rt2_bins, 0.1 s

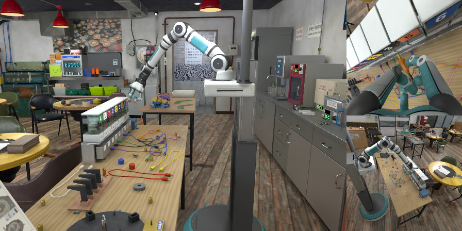R 712 -173 1116, 48 22 -85, -86 -8 -50, 39, tips 0 28 100, 13 -1 144, 16 22 108, -16 22 109, -14 -2 144. Base. Camera 183 1751 1418, 10 -97 -21, -99 -11 -1

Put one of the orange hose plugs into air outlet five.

0 126 138 111 130 130 132 193 128 128 128 128 128 128 128 128 128 128 128 128 128 128 128 128 128 128
